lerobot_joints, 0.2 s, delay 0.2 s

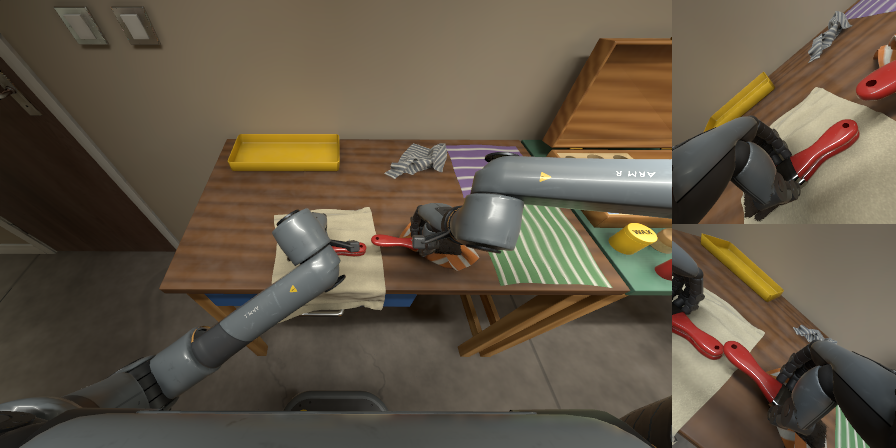R joints 83 91 -94 133 -129 52 -106, 451 -190 938, 1 0 -100, 100 6 1, 30, tips 17 21 124, 25 68 125, 6 67 124, -14 63 121. L joints 13 21 -48 122 -7 -92 55, 473 42 884, 0 0 -100, -100 -1 0, 31, tips 17 -21 124, 25 -68 125, 6 -68 125, -14 -67 121. Torso joints 668. Base. Head 0 52. Camera 125 0 1415, 62 0 -79, 0 -100 0
{"right_j1.pos": 83.0, "right_j2.pos": 90.5, "right_j3.pos": -94.2, "right_j4.pos": 133.0, "right_j5.pos": -128.9, "right_j6.pos": 52.0, "right_j7.pos": -105.5, "right_grip.pos": 32, "right_thumb_x.pos": 16.8, "right_thumb_y.pos": 20.6, "right_thumb_z.pos": 123.5, "right_index_x.pos": 25.4, "right_index_y.pos": 67.8, "right_index_z.pos": 124.5, "right_middle_x.pos": 5.6, "right_middle_y.pos": 67.1, "right_middle_z.pos": 124.3, "right_ring_x.pos": -14.0, "right_ring_y.pos": 63.3, "right_ring_z.pos": 121.2, "left_j1.pos": 13.1, "left_j2.pos": 21.1, "left_j3.pos": -48.1, "left_j4.pos": 121.8, "left_j5.pos": -6.8, "left_j6.pos": -91.9, "left_j7.pos": 55.2, "left_grip.pos": 32, "left_thumb_x.pos": 16.8, "left_thumb_y.pos": -20.9, "left_thumb_z.pos": 123.8, "left_index_x.pos": 25.5, "left_index_y.pos": -68.4, "left_index_z.pos": 124.7, "left_middle_x.pos": 5.6, "left_middle_y.pos": -68.2, "left_middle_z.pos": 124.7, "left_ring_x.pos": -14.4, "left_ring_y.pos": -67.4, "left_ring_z.pos": 120.7, "t1.pos": 667.7, "forward.pos": 0.0, "left.pos": 0.0, "turn_left.pos": 0.0, "pan.pos": 0.1, "tilt.pos": 52.0}

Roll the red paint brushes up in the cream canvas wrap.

{"right_j1.pos": 83.0, "right_j2.pos": 90.6, "right_j3.pos": -94.2, "right_j4.pos": 133.0, "right_j5.pos": -128.9, "right_j6.pos": 52.0, "right_j7.pos": -105.5, "right_grip.pos": 16, "right_thumb_x.pos": 17.8, "right_thumb_y.pos": 32.2, "right_thumb_z.pos": 121.6, "right_index_x.pos": 24.6, "right_index_y.pos": 62.2, "right_index_z.pos": 123.3, "right_middle_x.pos": 5.6, "right_middle_y.pos": 64.6, "right_middle_z.pos": 123.5, "right_ring_x.pos": -14.1, "right_ring_y.pos": 60.9, "right_ring_z.pos": 120.4, "left_j1.pos": 12.9, "left_j2.pos": 21.1, "left_j3.pos": -48.2, "left_j4.pos": 121.4, "left_j5.pos": -6.9, "left_j6.pos": -91.4, "left_j7.pos": 55.3, "left_grip.pos": 17, "left_thumb_x.pos": 18.0, "left_thumb_y.pos": -32.3, "left_thumb_z.pos": 121.7, "left_index_x.pos": 25.6, "left_index_y.pos": -63.3, "left_index_z.pos": 123.6, "left_middle_x.pos": 5.6, "left_middle_y.pos": -64.8, "left_middle_z.pos": 123.6, "left_ring_x.pos": -14.4, "left_ring_y.pos": -66.3, "left_ring_z.pos": 121.0, "t1.pos": 667.8, "forward.pos": 0.0, "left.pos": 0.0, "turn_left.pos": 0.0, "pan.pos": 0.2, "tilt.pos": 51.9}
